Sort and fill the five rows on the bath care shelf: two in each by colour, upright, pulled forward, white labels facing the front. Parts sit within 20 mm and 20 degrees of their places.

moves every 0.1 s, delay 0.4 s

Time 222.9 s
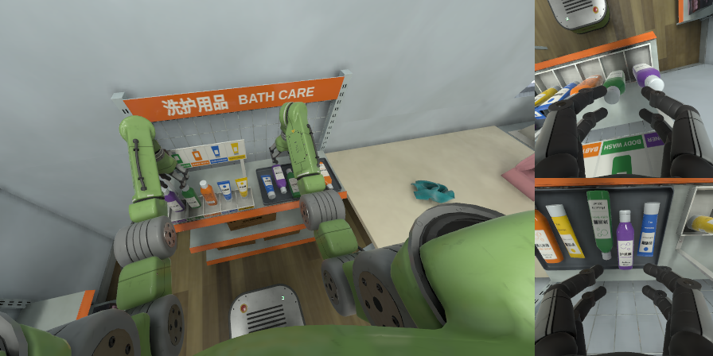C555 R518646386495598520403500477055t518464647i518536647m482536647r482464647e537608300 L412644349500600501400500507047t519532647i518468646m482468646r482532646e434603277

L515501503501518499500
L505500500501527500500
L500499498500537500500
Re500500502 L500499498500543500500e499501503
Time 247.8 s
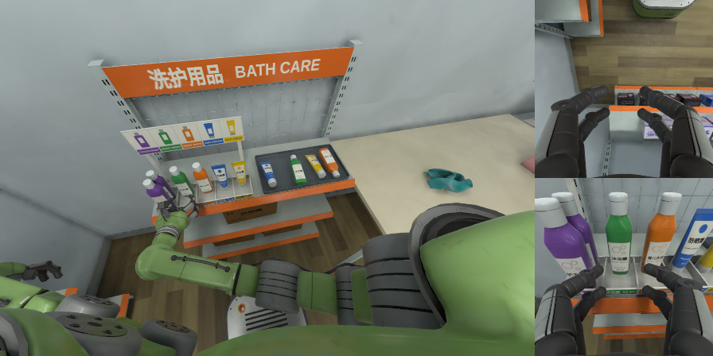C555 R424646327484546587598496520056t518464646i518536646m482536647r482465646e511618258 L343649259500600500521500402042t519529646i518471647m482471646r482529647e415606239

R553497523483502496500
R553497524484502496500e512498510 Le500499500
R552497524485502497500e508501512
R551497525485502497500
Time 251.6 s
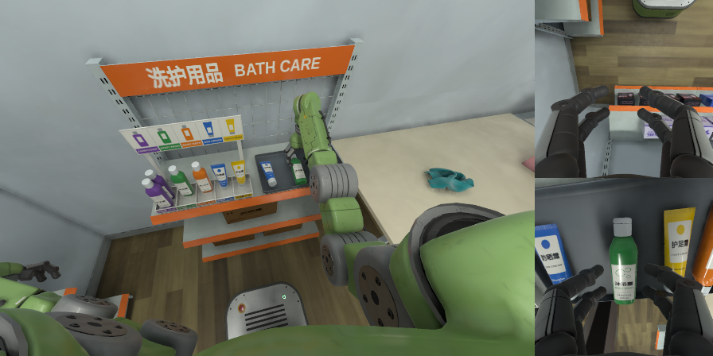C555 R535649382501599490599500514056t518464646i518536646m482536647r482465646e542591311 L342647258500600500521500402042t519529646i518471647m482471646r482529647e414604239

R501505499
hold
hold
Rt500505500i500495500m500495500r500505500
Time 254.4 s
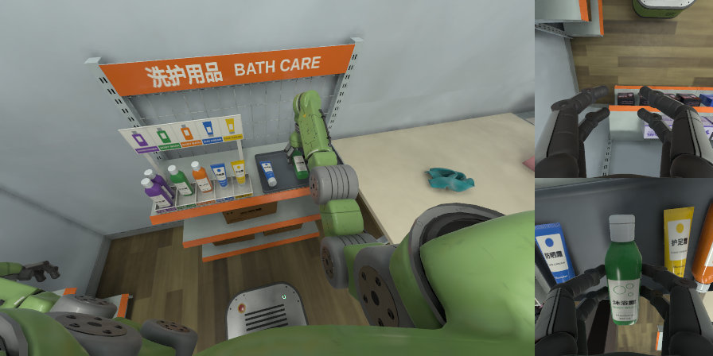C555 R534646380501600492599500514042t518471646i518529646m482529646r482471646e541592310 L342647258500600500521500402042t519529646i518471647m482471646r482529647e414604238

R457490466517500504500
R457491467517499504500
R456492468517499504500
R456492469518499504500
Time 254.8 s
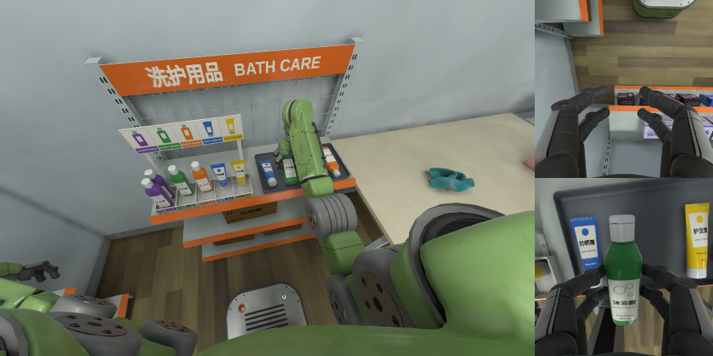C555 R520640370497599513599501515042t518471646i518529646m482529646r482471646e539600293 L342647258500600500521500402042t519529646i518471647m482471646r482529647e415604239

R455492470518499504500
R454493471518499504500
R453494474518499504500
R452495477518499504500
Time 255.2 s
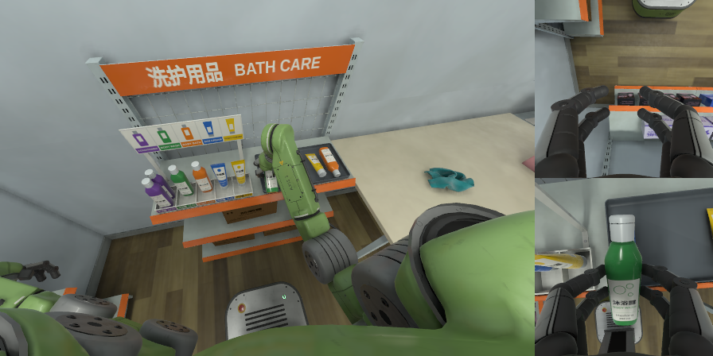C555 R501637357492592538599502516042t518471646i518529646m482529646r482471646e537611273 L342647258500600500521500402042t519529646i518471647m482471646r482529647e414604239

R451496480518499504500
R450497482518499504500
R449499485518498504500
R449500488518498504500
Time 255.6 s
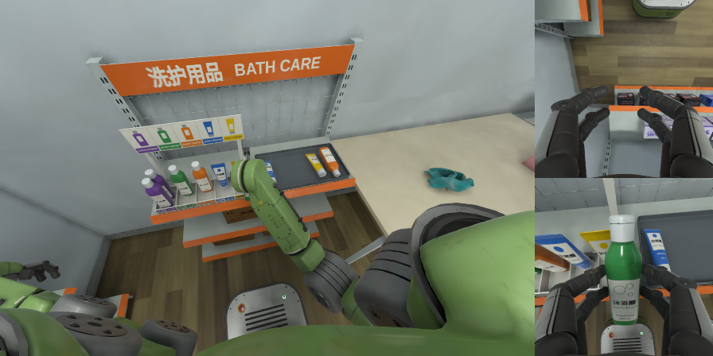C555 R483634347488580558598502517042t518471646i518529646m482529646r482471646e538619261 L342647259500600500521500402042t519529646i518471647m482471646r482529647e415604239

R450500491518499504500
R450500493519499504500
R450501496519499503500
R450502498519499503500
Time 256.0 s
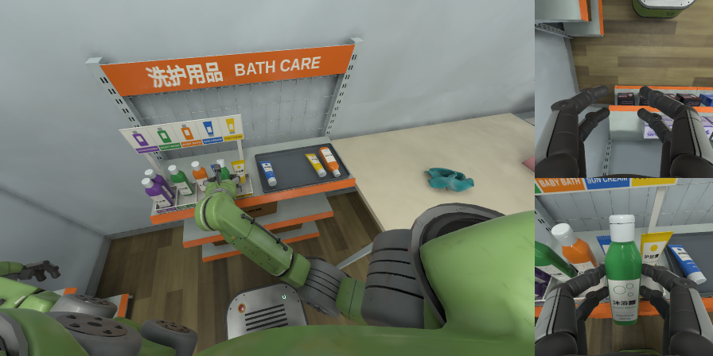C555 R458633340483559579598502520042t518471646i518529646m482529646r482471646e535624258 L342647259500600500521500402042t519529646i518471647m482471646r482529647e415604239

R451503499518499503500
R454506500517499503500
R464511501514499503500
R479517501509499502500
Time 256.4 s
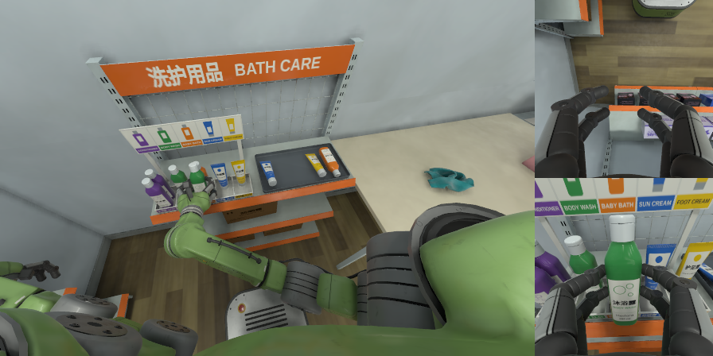C555 R439633338480537591598501521042t518471646i518529646m482529646r482471646e524627259 L342647259500600500521500402042t519529646i518471647m482471646r482529647e415604239

R492521502
R500523502
R503518501500500500500
R502509500
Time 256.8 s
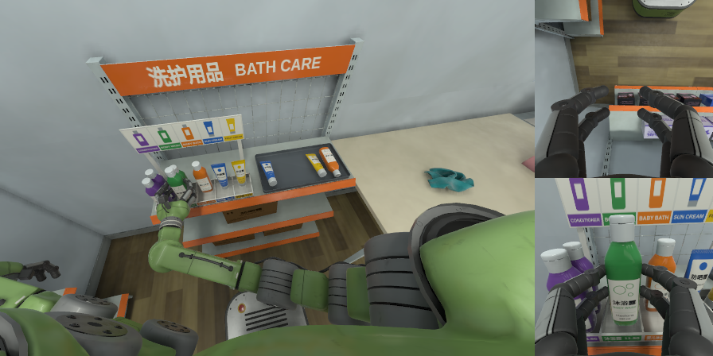C555 R419636337478512597597500522042t518471646i518529646m482529646r482471646e509627260 L343647259500600500521500402042t519529646i518471647m482471646r482529647e415604239

hold
hold
R502499500
hold
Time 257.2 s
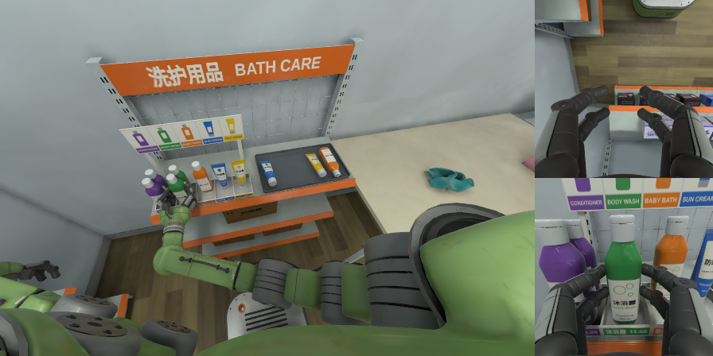C555 R417644338478510597597500523042t518471646i518529646m482529646r482471646e506628260 L343647259500600500521500402042t519529646i518471647m482471646r482529647e415604239

hold
R503499500
hold
hold
hold
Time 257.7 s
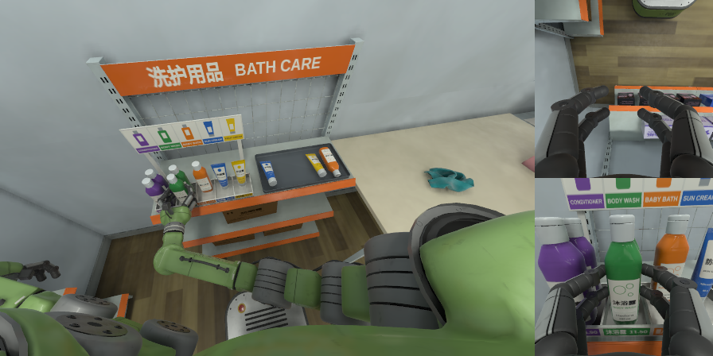C555 R417644338477510597597500523042t518471646i518529646m482529646r482471646e506628261 L343647259500600500521500402042t519529646i518471647m482471646r482529647e415604239

Rt500508498i500488497m500488497r500512497
R501500499t500501500i500499500m500499500r500501500
Rt500499500i500501500m500501500r500499500
Rt500499500i500501500m500501500r500499500
Rt500498500i500501500m500501500r500499500
Rt500498500i500502500m500502500r500498500
Rt500495500i500505500m500505500r500495500
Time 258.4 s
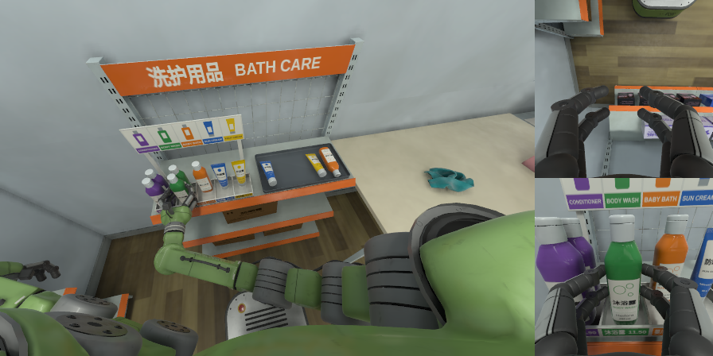C555 R417644338477510597597500523044t518470646i518530646m482530646r482470646e507628261 L343647259500600500521500402042t519529646i518471647m482471646r482529647e415604239

R502499497t500497500i500503500m500503500r500496500
R504498487i500503500m500503500
R508497478i500501500m500501500r500499500
R517497478497501499500
R527497485494501497500
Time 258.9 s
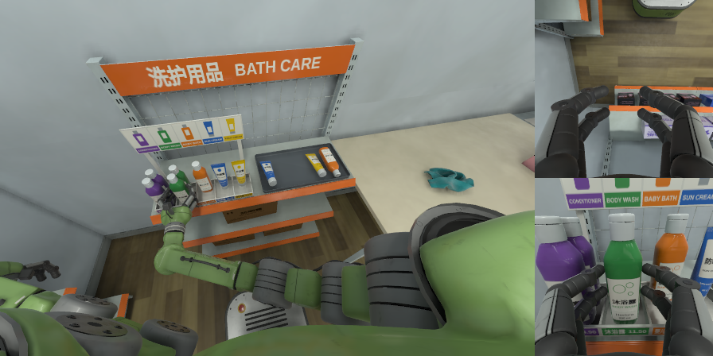C555 R418645338478510597597500523053t518465646i518534646m482534647r482466647e507628261 L343647259500600500521500402042t519529646i518471647m482471646r482529647e415604239

R541497496489502495500
R552497506485504493500
R556496512483504492500
R556496516483504492500
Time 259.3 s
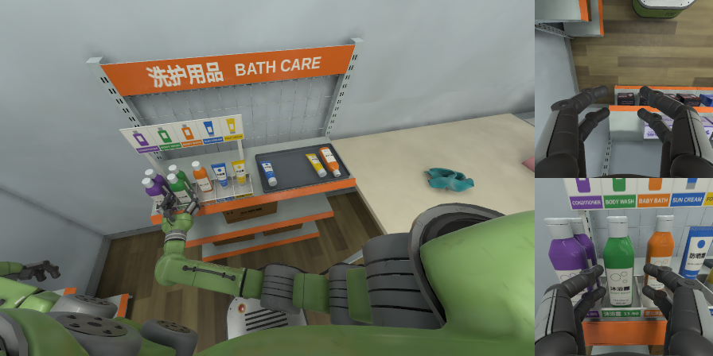C555 R422644331478513597597500522055t518464646i518536646m482536646r482464646e511630258 L343647259500600500521500402042t519529646i518471647m482471646r482529647e415604239

R556496518483504492500
R556497520483504492500
R555497523483504493500
R554497525483504494500
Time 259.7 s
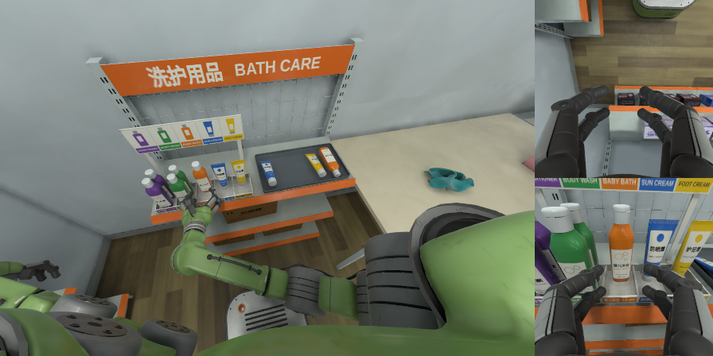C555 R440644333483533593598495520055t518464646i518536646m482536646r482464646e526631257 L343647259500600500521500402042t519529646i518471647m482471646r482529647e415604239

R553497526484504494500
R552498527484504494500
R552498528485504495500
R552498529485503496500
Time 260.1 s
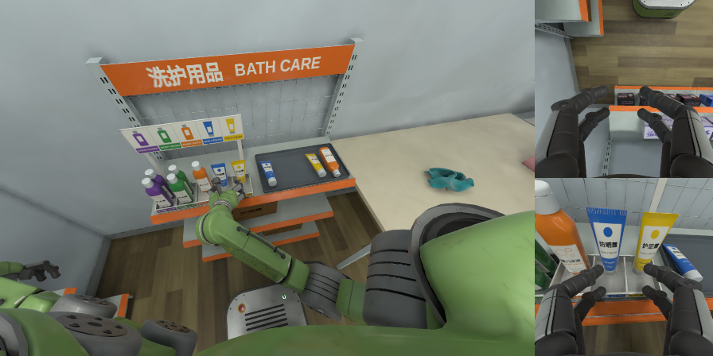C555 R466643342493558581598488517055t518464646i518536646m482536646r482464646e536628257 L342647259500600501521500402042t519529646i518471647m482471646r482529647e415604239

R551498530486503496500
R551498530487503497500
R551498529488502498500
R551498528489502499500
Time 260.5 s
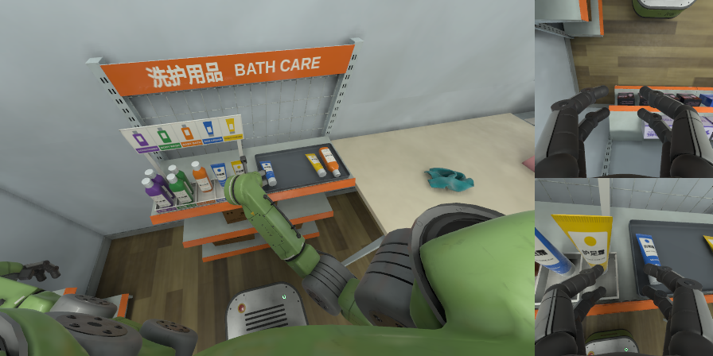C555 R488643354501576566597485516055t518464646i518536646m482536646r482464646e538623260 L342647259500600501521500402042t519529646i518471647m482471646r482529647e415604239

R552498527490501499500
R553498526490501500500
R554498525491501501500
R555498523492500501500
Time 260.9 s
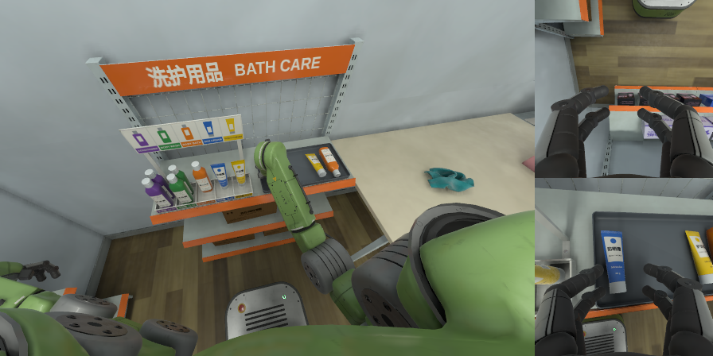C555 R509643366506587550597484516055t518464646i518536646m482536646r482464646e538618269 L342647259500600501521500402042t519529646i518471647m482471646r482529647e415604239

R555499520493500502500
R556499519494500502500
R556499517494500503500
R557499516495499503500
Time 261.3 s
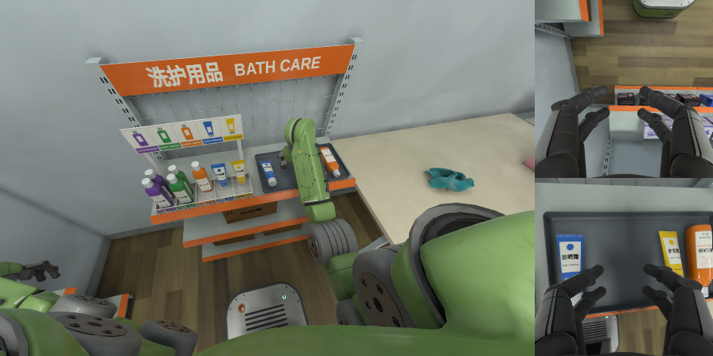C555 R528643376506592538598487517055t518464646i518536646m482536646r482464646e541612282 L342647258500600501521500402042t519529646i518471647m482471646r482529647e415604239

R557501515495499503500
R554503514496499503500
R544505511497499503500
R531506507498500502500
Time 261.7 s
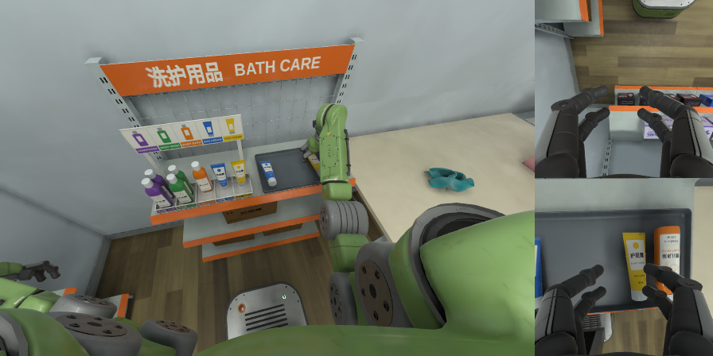C555 R554643385501596527598494519055t518464646i518536646m482536646r482464646e548606293 L342647258500600501521500402042t519529646i518471647m482471646r482529647e414604239

R516504503499500501500
hold
hold
hold
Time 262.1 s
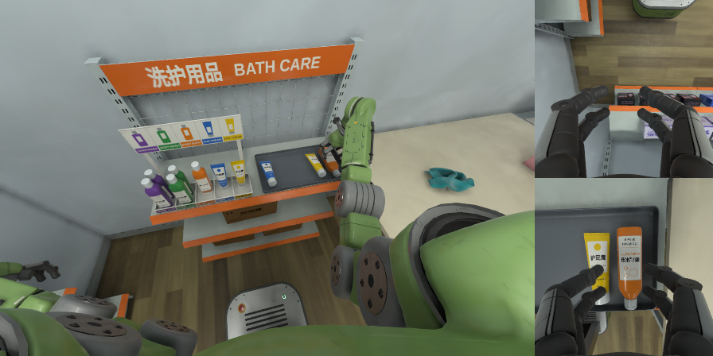C555 R574645390496598520598500521055t518464646i518536646m482536646r482464646e559600303 L342647258500600500521500402042t519529646i518471647m482471646r482529647e414604239

hold
hold
R500500499
R499500498
